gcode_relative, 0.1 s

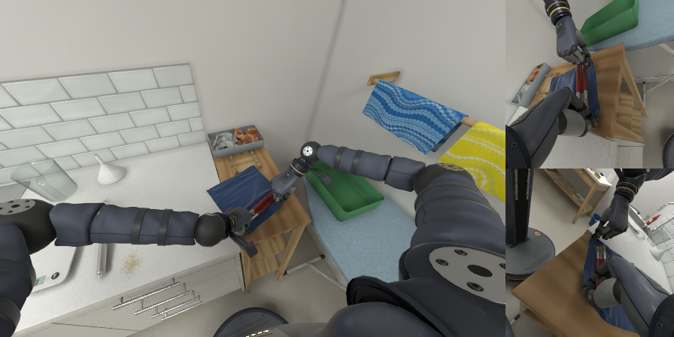R 450 -264 933, 0 0 -100, -16 99 0, 0, tips 16 41 123, 17 54 124, 7 45 63, -10 43 56, -22 42 51. L 387 -89 930, 0 -1 -100, -63 77 -1, 0, tips 14 -40 125, 17 -51 126, 6 -45 63, -10 -43 56, -22 -41 51. Base. Head -20 46. Camera 126 -28 1511, 66 -24 -72, -34 -94 0

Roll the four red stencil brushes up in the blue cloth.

G4 P0
